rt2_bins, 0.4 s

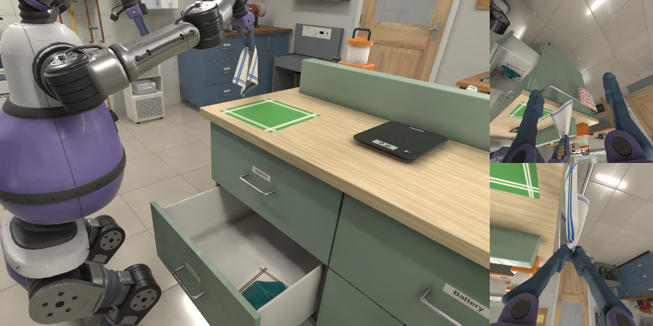R 692 -45 1057, 43 5 -90, -1 100 5, 2. L 422 239 1058, 30 -16 -94, 47 88 0, 100. Camera -92 -981 1222, 56 68 -47, 78 -63 3

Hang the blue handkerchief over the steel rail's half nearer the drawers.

0 128 104 124 128 128 128 255 128 128 128 128 128 128 0
